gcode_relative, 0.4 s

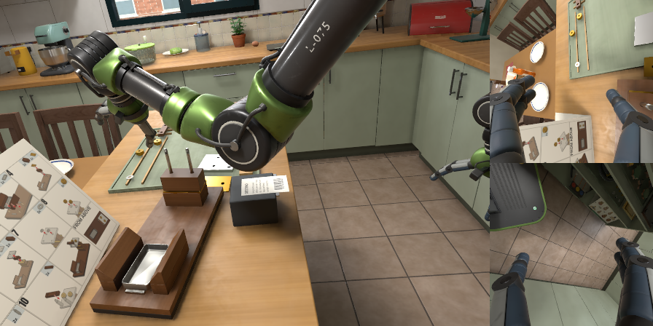R 152 -224 856, 42 -2 -91, 91 -4 42, 126, tips 0 -75 146, 12 74 147, -12 74 147. L 722 355 1092, 72 -6 -69, -61 -54 -59, 108, tips 0 63 146, 12 -62 147, -12 -62 147. Base. Camera -85 603 1386, 71 -52 -47, -64 -76 -11

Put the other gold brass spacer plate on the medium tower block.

T1 G91 G1 X-0.1 Y-0.3 Z-0.1
T2 G91 G1 X-5.8 Y-97.7 Z-39.5 A-8.5 B14.6 C4.2 S108.2
